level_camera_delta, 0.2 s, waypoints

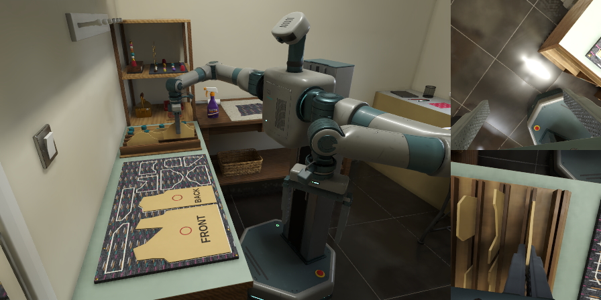R -271 588 1453, 0 100 0, 20 0 -98, 4. L 219 506 570, 0 100 0, -85 0 53, 128. Base. Camera 679, 0 44 90, 100 1 0

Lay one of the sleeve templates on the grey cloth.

R514455474501514499497 L500500500500500500500 B500500500
